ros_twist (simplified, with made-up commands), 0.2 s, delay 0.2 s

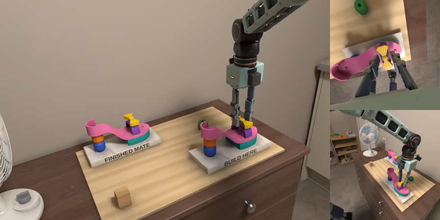R 606 34 1006, 1 0 -100, 37 -93 0, 38. Base. Camera -127 327 1444, 89 -5 -46, -10 -99 -8

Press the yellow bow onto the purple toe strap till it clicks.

twist: {linear: {x: -0.015, y: -0.004, z: 0.135}, angular: {x: 0.00, y: 0.00, z: 0.00}}
gripper: {position: 0.078}
cmd_vel: {linear: {x: 0.000, y: 0.000}, angular: {z: 0.00}}
